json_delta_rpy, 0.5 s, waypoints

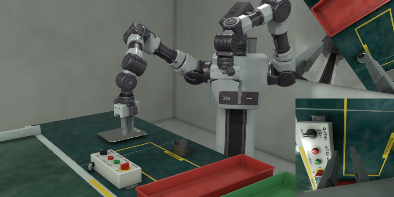R 459 -461 880, 0 0 -100, -88 48 0, 28. L 440 -71 1037, 0 0 -100, 0 -100 0, 104. Camera 1876 -83 1385, -95 -20 -23, -20 98 -2

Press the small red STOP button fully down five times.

{"right": {"position": {"x": 56.3, "y": -27.1, "z": -9.6}, "rotation": {"roll": -0.2, "pitch": -0.2, "yaw": 44.0}, "grip": 0.00}, "left": {"position": {"x": 0.2, "y": 0.1, "z": -0.2}, "rotation": {"roll": 0.0, "pitch": 0.1, "yaw": 0.0}}}
